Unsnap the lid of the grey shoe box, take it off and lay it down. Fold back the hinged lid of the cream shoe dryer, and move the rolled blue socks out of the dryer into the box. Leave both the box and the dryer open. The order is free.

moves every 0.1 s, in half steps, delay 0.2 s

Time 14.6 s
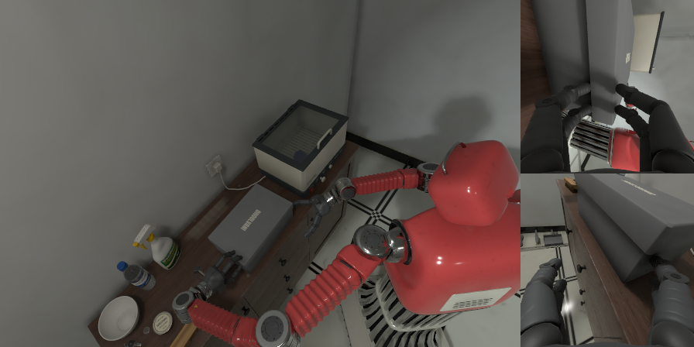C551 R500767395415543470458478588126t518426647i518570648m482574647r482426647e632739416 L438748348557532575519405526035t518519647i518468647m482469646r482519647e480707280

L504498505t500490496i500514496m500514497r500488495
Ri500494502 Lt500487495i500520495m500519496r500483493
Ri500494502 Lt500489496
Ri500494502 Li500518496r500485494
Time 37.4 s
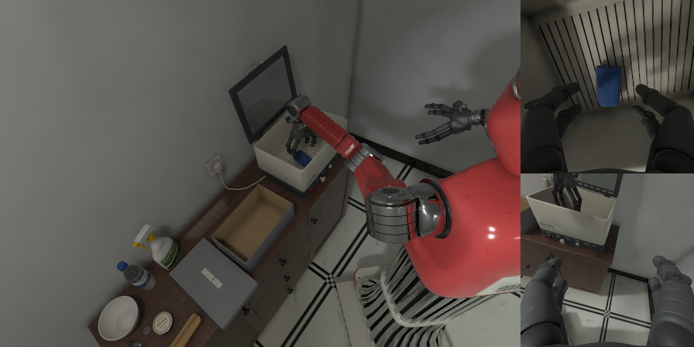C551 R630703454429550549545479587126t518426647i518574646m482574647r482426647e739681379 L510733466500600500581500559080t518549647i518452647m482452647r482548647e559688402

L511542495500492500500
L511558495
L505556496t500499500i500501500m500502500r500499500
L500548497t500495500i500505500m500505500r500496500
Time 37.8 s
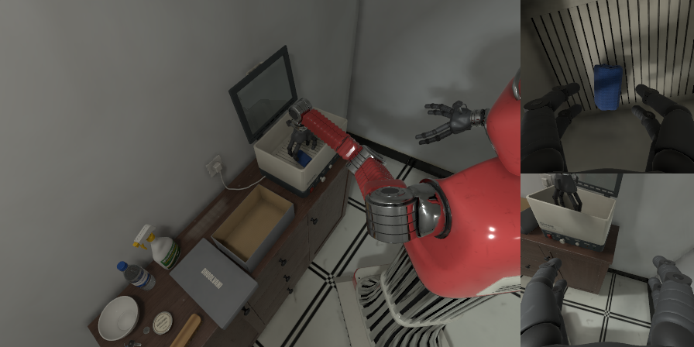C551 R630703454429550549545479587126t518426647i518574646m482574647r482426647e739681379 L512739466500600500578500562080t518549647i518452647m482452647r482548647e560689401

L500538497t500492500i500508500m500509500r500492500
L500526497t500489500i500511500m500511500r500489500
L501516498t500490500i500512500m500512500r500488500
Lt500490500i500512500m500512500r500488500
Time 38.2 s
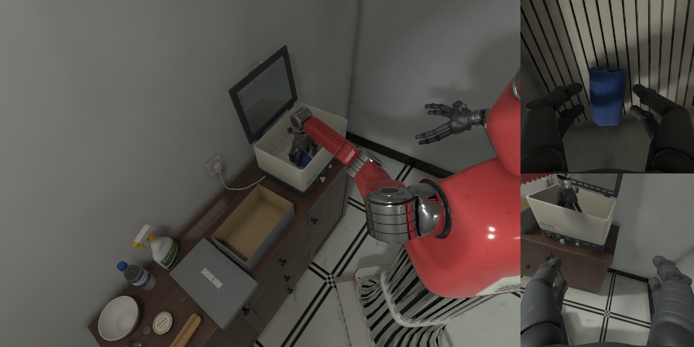C551 R629703454429550549545479587126t518426647i518574646m482574647r482426647e739681379 L512749466500600499578500562069t518543647i518457647m482458647r482543647e559692399

L500500500t500490500i500512500m500511500r500488500
Lt500495500i500505500m500505500r500494500
Lt500494500i500506500m500505500r500494500
Lt500497499i500504499m500504499r500496499
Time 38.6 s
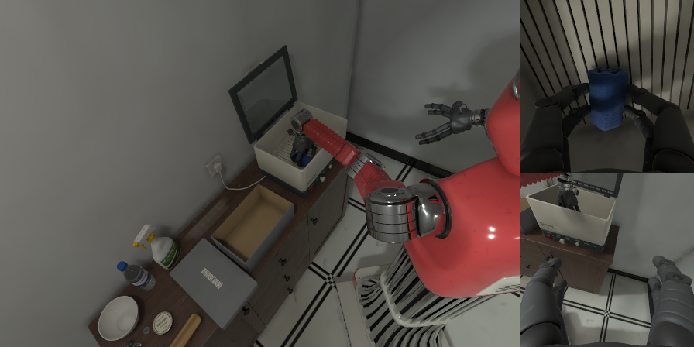C551 R630703454429550549545479587126t518426647i518574646m482574647r482426647e739681379 L512750466500600500578500562046t518532647i518470647m482469647r482531647e559693399

Lt500493499i500510498m500510498r500490498
Lt500490497i500515496m500515496r500485496
Lt500489497i500516496m500516496r500484496
Lt500490497i500514496m500514496r500485496
Lt500491498m500513497
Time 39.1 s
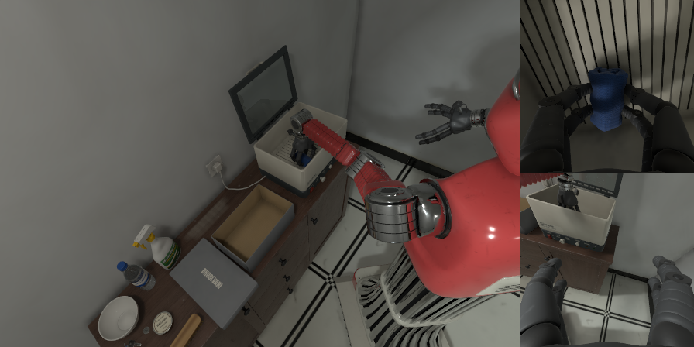C551 R629703454429550549545479587126t518426647i518574646m482574647r482426647e739681379 L512750466500600500578500562036t518527646i518475646m482474646r482526646e559693399

Li500512497
Lr500488497
Li500511497m500511497
Lt500494499i500508498m500508498r500491498
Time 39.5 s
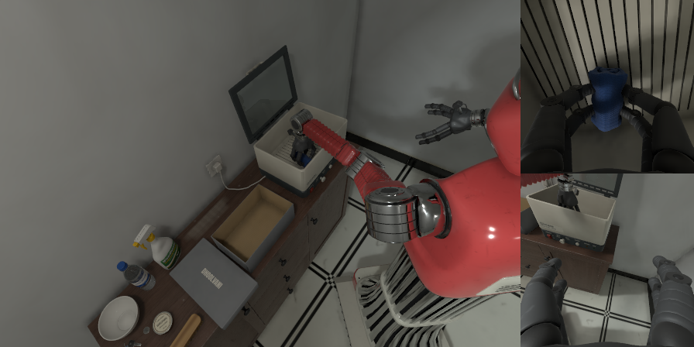C551 R629703454429550549545479587126t518426647i518574646m482574647r482426647e739681379 L512750466500600500578500562032t518525646i518477646m482477646r482524646e559693399

Lt500496500i500506499m500506499r500494499
Lt500497499i500504499m500505499r500495499
Lt500497499i500504499m500505499r500496499
Li500504499m500504499
Lm500505499
Lt500492498i500511497m500511497r500489497
Lt500489498i500515496m500516496r500484496
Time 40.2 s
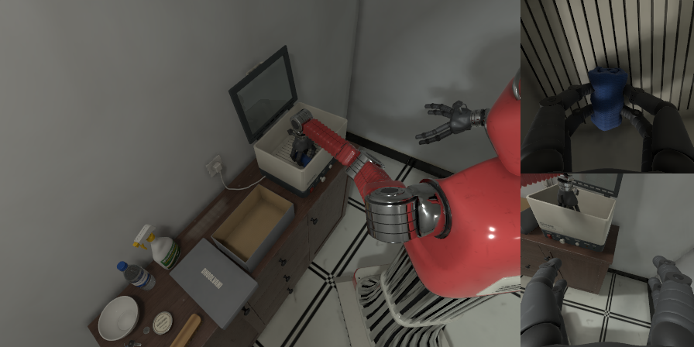C551 R629703454429550549545479587126t518426647i518574646m482574647r482426647e739681379 L512750466500600500578500562037t518527647i518474647m482474647r482527647e559693399

Li500516496
Lt500492498i500512497m500512497r500488497
Lt500494499i500509498m500509498r500491498
Lt500496499i500506499m500507499r500493499
Li500505499m500505499r500495499
Lt500496499i500505499r500495499
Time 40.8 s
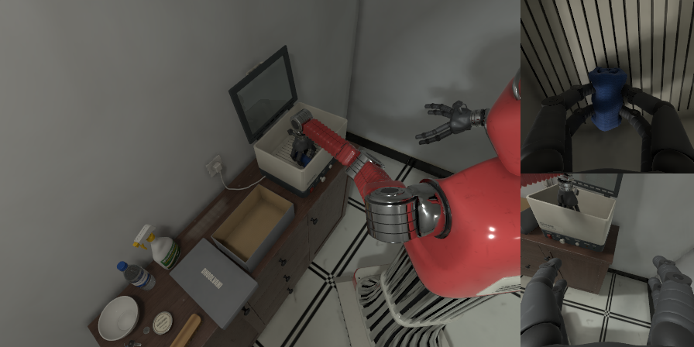C551 R630703454429550549545479587126t518426647i518574646m482574647r482426647e739681379 L512750466500600500578500562032t518524647i518477646m482476647r482524646e559693399

Lt500496499i500505499m500505498
L500498497t500497499r500495499
hold
Li500506499m500506499
Li500505499m500505499
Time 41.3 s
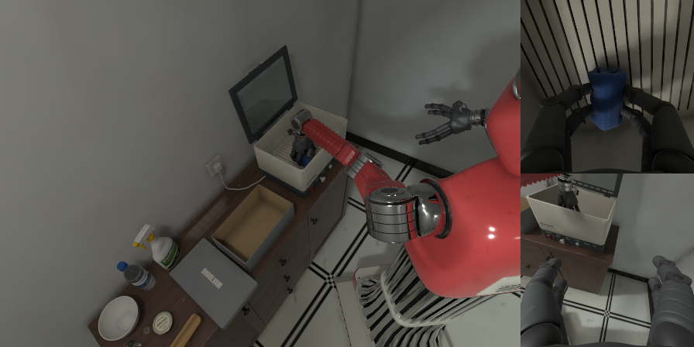C551 R630703454429550549545479587126t518426647i518574646m482574647r482426647e739681379 L512750466500600500578500562036t518526647i518474647m482474647r482527647e559693399

hold
hold
Lr500495499
hold
hold
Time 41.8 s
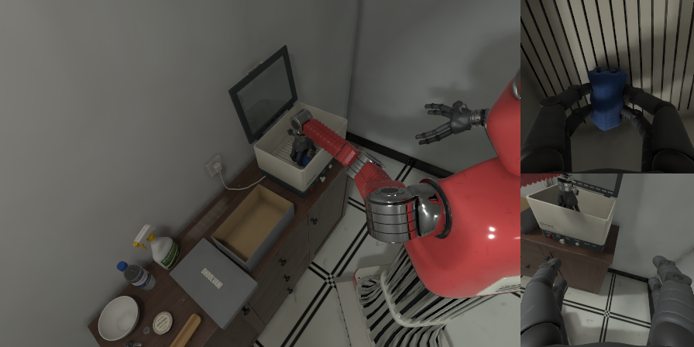C551 R630703454429550549545479587126t518426647i518574646m482574647r482426647e739681379 L512750466500600500578500562037t518527647i518474647m482473647r482527647e559693399

hold
hold
Lm500505499
hold
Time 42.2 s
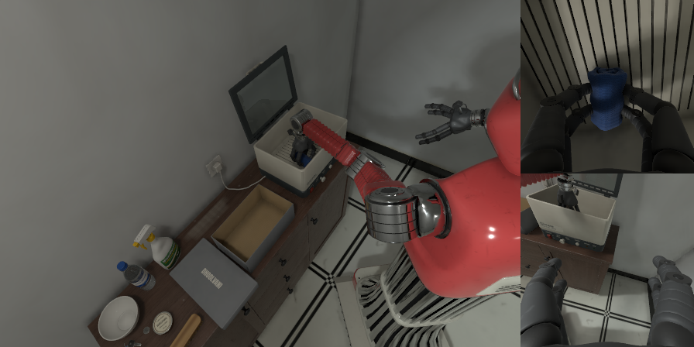C551 R629703454429550549545479587126t518426647i518574646m482574647r482426647e739681379 L512750466500600500578500562038t518527647i518473648m482473647r482528647e559693399

hold
hold
hold
hold
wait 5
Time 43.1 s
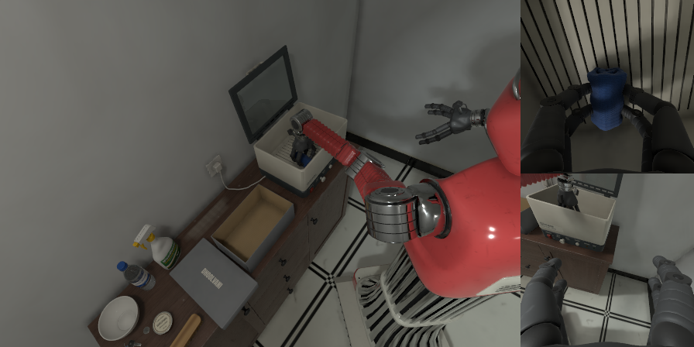C551 R629703454429550549545479587126t518426647i518574646m482574647r482426647e739681379 L512750466500600500578500562038t518527647i518473648m482473647r482528647e559693399

hold
hold
hold
hold
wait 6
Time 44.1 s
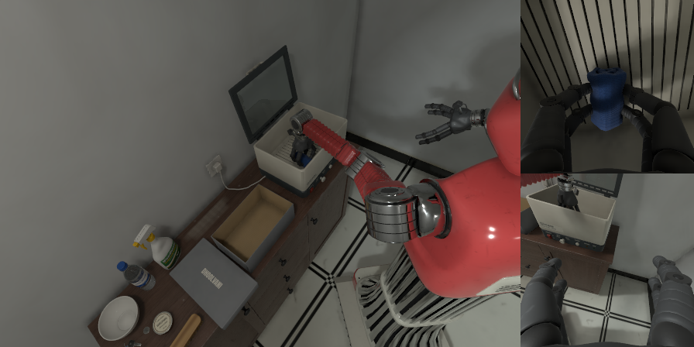C551 R629703454429550549545479587126t518426647i518574646m482574647r482426647e739681379 L512750466500600500578500562038t518527647i518473648m482473647r482528647e559693399

hold
hold
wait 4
L501484498
L501468498
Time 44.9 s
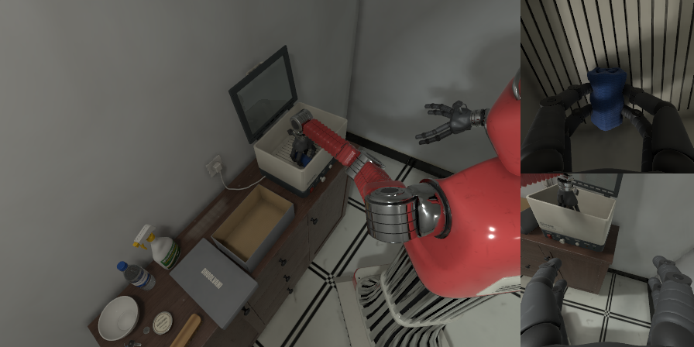C551 R629703454429550549545479587126t518426647i518574646m482574647r482426647e739681379 L512750466500600500578500562038t518527647i518473648m482473647r482528647e559693399

L500446500
L497426498498498499500
L485402487493488495500
L468382473487478491500
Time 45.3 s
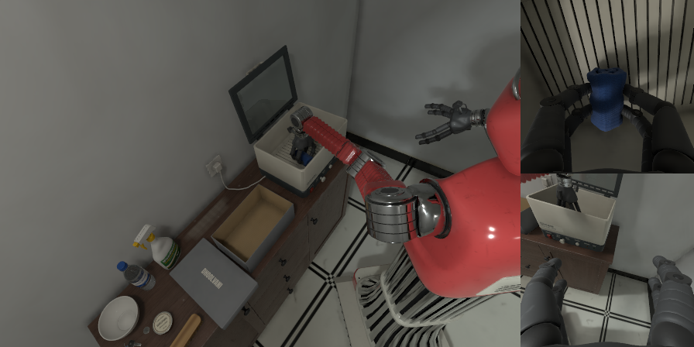C551 R629703454429550549545479587126t518426647i518574646m482574647r482426647e739681379 L512745466500600500578500562038t518527647i518473648m482473647r482528647e560692400

L454374458484470489500
L447382446484468491500e479426537
L438396428487464494500e499416536
L437416412492462497500e507418532
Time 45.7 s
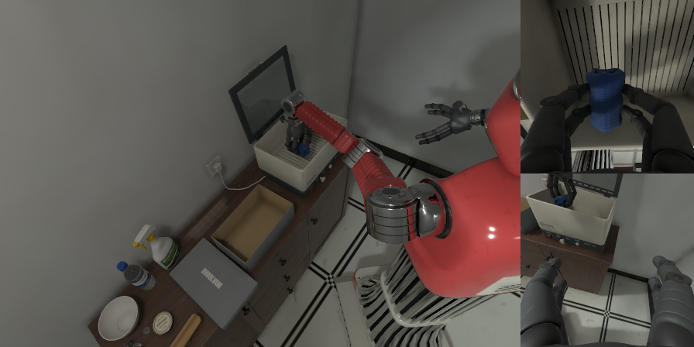C551 R629703454429550549545479587126t518426647i518574646m482574647r482426647e739681379 L507723461505600493570501572038t518527647i518473648m482473647r482528647e556683405

L431444396496460499500e510434521
L428474386499460504500e509444516
L428508379503462507500e505448513
L433534380504464508500e498456510
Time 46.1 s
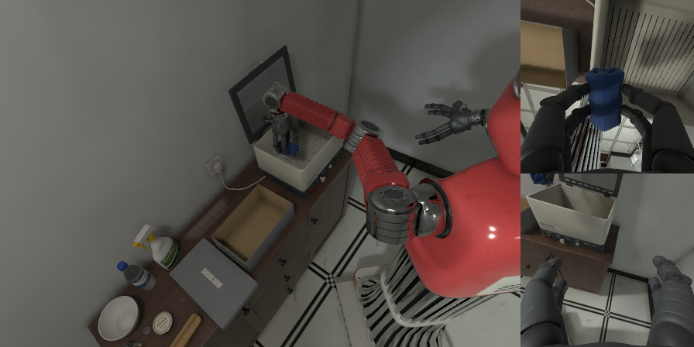C551 R630703454429550549545479587126t518426647i518574646m482574647r482426647e739681379 L494706445511599490549503587038t518527647i518473648m482473647r482528647e557667412

L440560387504468508500e486492502
L443578397504468508500
L445596408504472508500
L447602422503476509500
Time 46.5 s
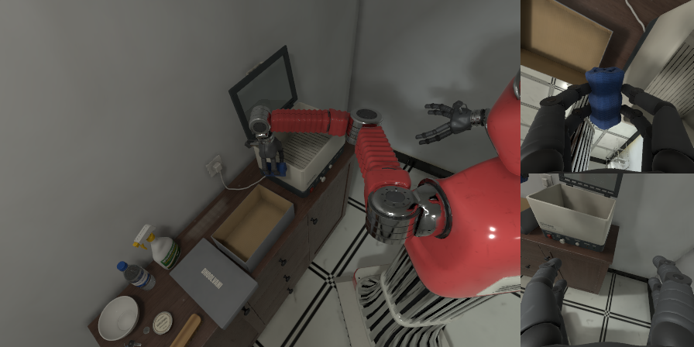C551 R630703454429550549545479587126t518426647i518574646m482574647r482426647e739681379 L480711422509600497525501597038t518527647i518473648m482473647r482528647e556659414

L450610431501478508500
L451614441500480507500
L454610454500484507500
L459608461500488507500
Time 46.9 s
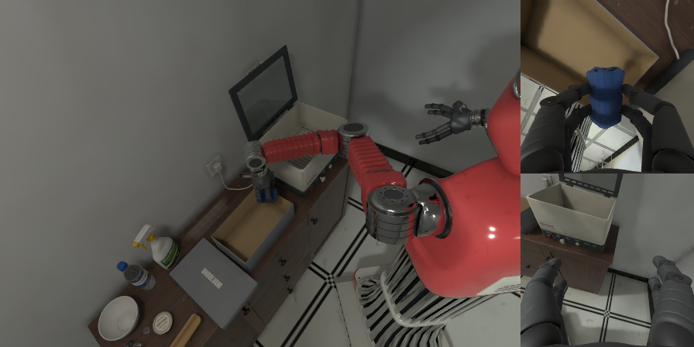C551 R630703454429550549545479587126t518426647i518574646m482574647r482426647e739681379 L469733405504600500506499600038t518527647i518473648m482473647r482528647e549672410

L476590478499492504500
L491576491
L500564500
L503554500t500497500i500506499
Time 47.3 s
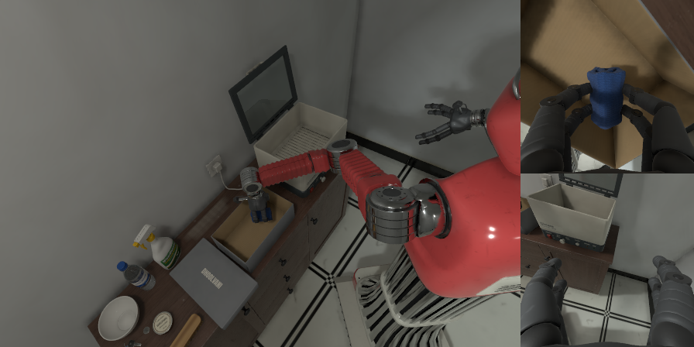C551 R629703454429550549545479587126t518426647i518574646m482574647r482426647e739681379 L461755398501600500497500600038t518527647i518473648m482473647r482528647e542683405

L501536498t500502500i500499499m500499499r500500499
L501522498t500513500i500488500m500488500r500511500
Lt500519499i500481499m500481499r500518499
L500502500t500517499i500483499m500482499r500517499
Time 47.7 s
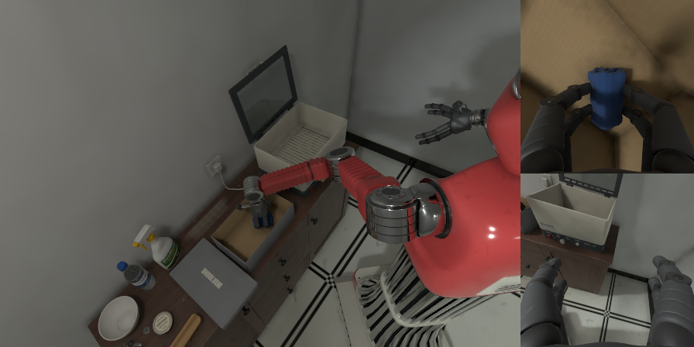C551 R629703454429550549545479587126t518426647i518574646m482574647r482426647e739681379 L461766398501600500497500600040t518528647i518472648m482472647r482528647e541688402

Li500487498m500487499
Lt500503500i500495500m500495500r500505500
L500496497i500499500m500499500
hold
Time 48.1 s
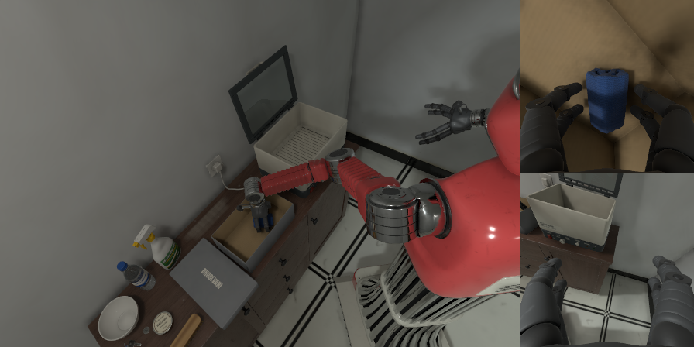C551 R629703454429550549545479587126t518426647i518574646m482574647r482426647e739681379 L461768398500600500497500600078t518547646i518453647m482453647r482546647e540689401

L501494498
L500486500
L500472500
L500448500
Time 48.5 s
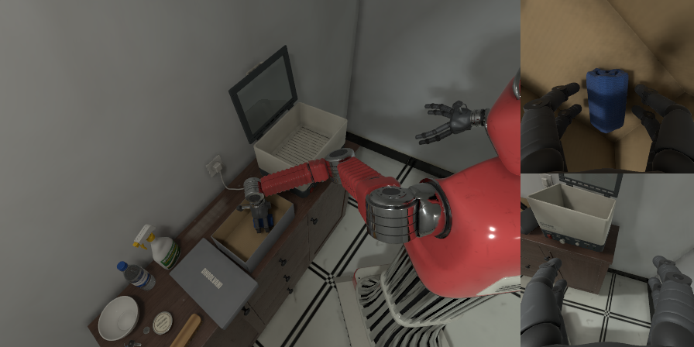C551 R629703454429550549545479587126t518426647i518574646m482574647r482426647e739681379 L461768398500600500497500600080t518548647i518452647m482452647r482548647e541689401

L500424500
L500400500
L501384498t500502500i500498500m500498500r500502500
L505374496500500500500t500506500i500495500m500495500r500505500
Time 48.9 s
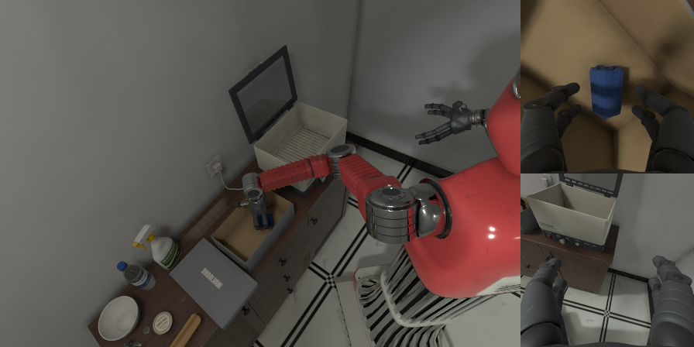C551 R629703454429550549545479587126t518426647i518574646m482574647r482426647e739681379 L461758398500600500497500600079t518548647i518452647m482452647r482548647e542685404

L511378491t500506500i500494500m500494500r500506500e509442526
L520386485e513444524
L527394479t500502500
L530418477
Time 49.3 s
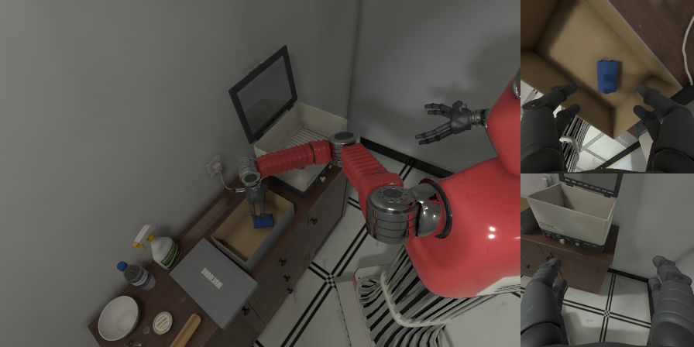C551 R629703454429550549545479587126t518426647i518574646m482574647r482426647e739681379 L462735397500600500497500600088t518552647i518448647m482448647r482551647e543674409

L527440479
L516468487
L506488495
hold
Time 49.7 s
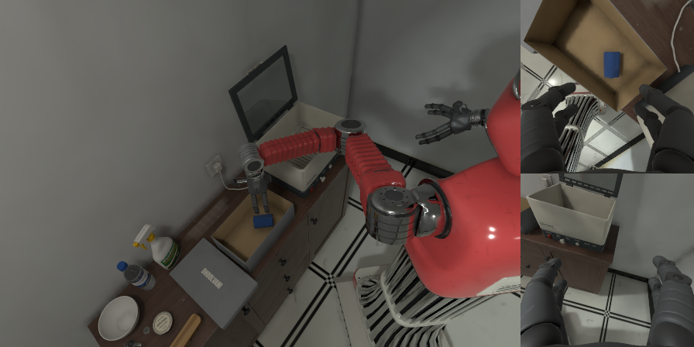C551 R630703454429550549545479587126t518426647i518574646m482574647r482426647e739681379 L468717393500600500497500600092t518554647i518446647m482446647r482554647e547666412

hold
hold
hold
hold
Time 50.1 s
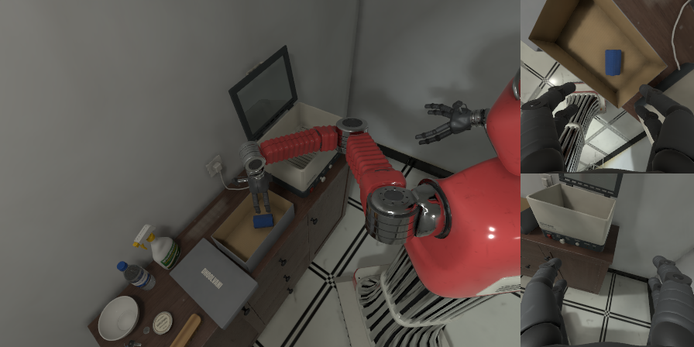C551 R629703454429550549545479587126t518426647i518574646m482574647r482426647e739681379 L469716393500600500497500600092t518554647i518446647m482446647r482554647e548666412

L500500497
hold
hold
hold
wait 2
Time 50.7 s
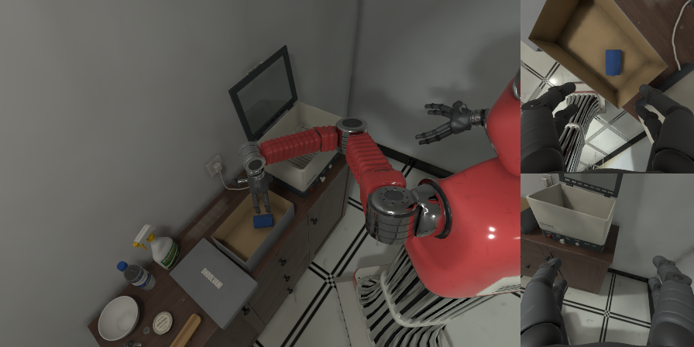C551 R629703454429550549545479587126t518426647i518574646m482574647r482426647e739681379 L469716393500600500497500600092t518554647i518446647m482446647r482554647e548666412

hold
hold
hold
hold
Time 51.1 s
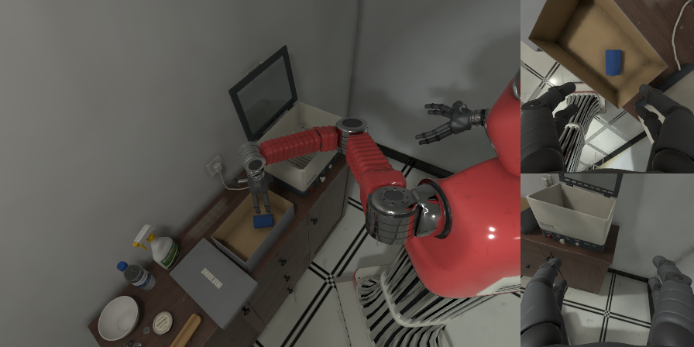C551 R629703454429550549545479587126t518426647i518574646m482574647r482426647e739681379 L469716393500600500497500600092t518554647i518446647m482446647r482554647e548666412

hold
hold
hold
hold
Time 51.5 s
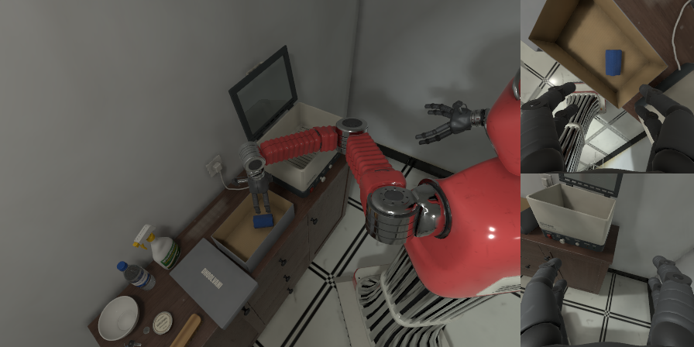C551 R629703454429550549545479587126t518426647i518574646m482574647r482426647e739681379 L469716393500600500497500600092t518554647i518446647m482446647r482554647e548666412

done
